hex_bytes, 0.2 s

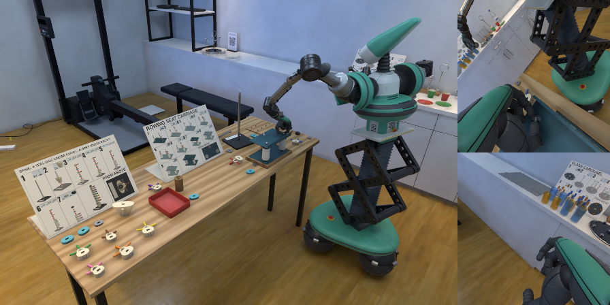R 884 771 2270, -32 94 13, 36 -1 93, 34, tips 16 13 110, 15 80 110, 6 44 74, -10 40 66, -21 39 60. L 316 818 1660, -1 100 1, -91 0 -42, 2, tips 18 -34 105, 18 -59 107, 6 -43 71, -10 -40 64, -21 -39 57. Base. Camera 940, 0 49 87, 100 -1 0

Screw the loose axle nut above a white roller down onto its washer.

800800800800800800A548008008008008008008008008008008008008008008007FC7FD7FB8087FD937F7B8028288107FF7E180380080080C800800800800800800800800800
